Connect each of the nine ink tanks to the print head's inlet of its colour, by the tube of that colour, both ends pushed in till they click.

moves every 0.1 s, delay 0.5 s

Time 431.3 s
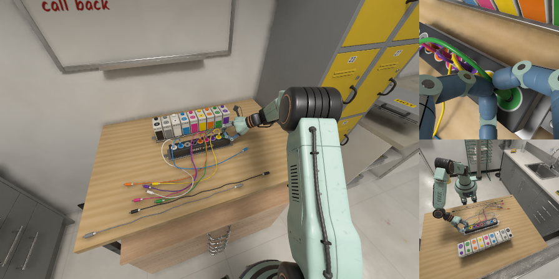C544 R514639407423559523563571532004t500496634i515504633m490505631e551549325

R502510499499499499500t500513490i481494487m513494490
R502512500t500519482i473490477m520490481
R503516501498500500500t500521481i472490475m520489480
R503518501
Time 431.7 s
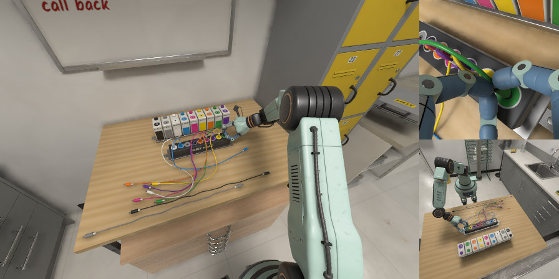C544 R514639407423560523564570532004t500496634i515504633m490505631e551548324

R504520502m520491481
Ri472492476
R505515502
R504506502i472496480
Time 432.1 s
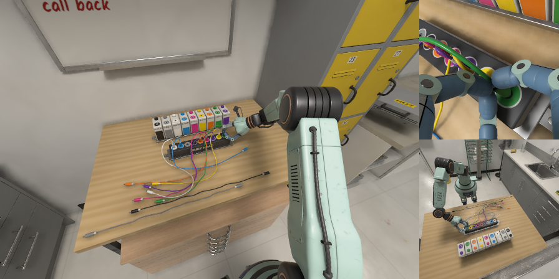C544 R514640407423560523564569533004t500495634i516502633m491503630e551549325

R503499501
R502498502
hold
hold
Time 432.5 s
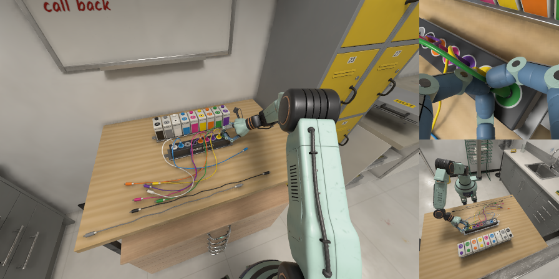C544 R514641408423559522563570532005t500493634i516497630m492500629e552551327

hold
R502499502i474490479
R502498502t500513487i481493486m514494487
Rt500498495i493499496m503501497
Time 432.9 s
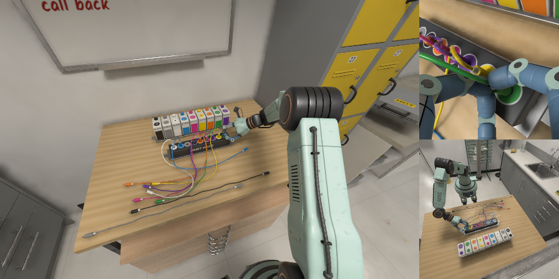C544 R514640406423560522564570531003t500495634i515500631m492502631e552549325

R502499501t500488499i501504501m495506501
Rt500487499i502505502m494507502
Rt500489500i501505502m494506503
Rt500495500i500506501
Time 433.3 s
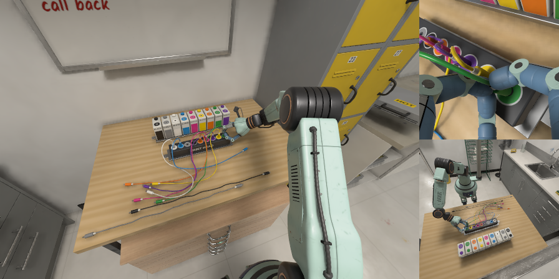C544 R514640406423560521564570531003t500496634i515501631m492502631e552549325

Rt500499500i500507501m499501500
Rt500502500i499507501
Ri498507501
R499501500i497507501
